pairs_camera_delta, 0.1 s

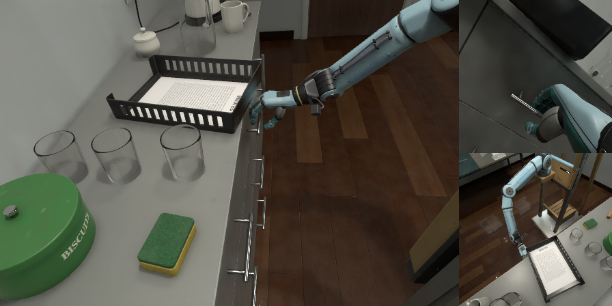R 99 -96 1052, -41 65 64, -90 -38 -20, 29, tips 15 24 124, 21 68 125, 4 68 125, -12 68 122, -28 72 109. Camera 1299, -10 -75 -66

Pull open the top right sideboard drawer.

position x=-3 y=+2 z=+3 rotation rx=+0.1 ry=+0.0 rz=+0.0 grip=-7 thumb thumb_x=+0 thumb_y=+2 thumb_z=+0 index index_x=+0 index_y=-5 index_z=+0 middle middle_x=+0 middle_y=-5 middle_z=+0 ring ring_x=+0 ring_y=-5 ring_z=+0 little little_x=+0 little_y=-5 little_z=+0
